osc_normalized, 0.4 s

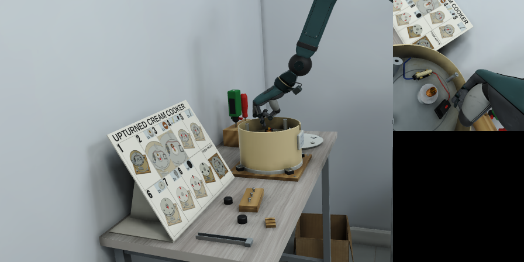R 175 -522 141, -8 -11 -99, 33 -94 8, 0, tips 21 44 80, 17 47 124, 6 44 75. Base. Camera 1490 23 499, -82 -52 -25, -51 86 -10

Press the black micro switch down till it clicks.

[-0.011, 0.114, 0.044, 0.000, 0.000, 0.000, 1.00, 0.000, 0.000, 0.000, 0.000, 0.000, 0.000, 0.000, 0.000, 0.000, 0.000, 0.000, 0.000]
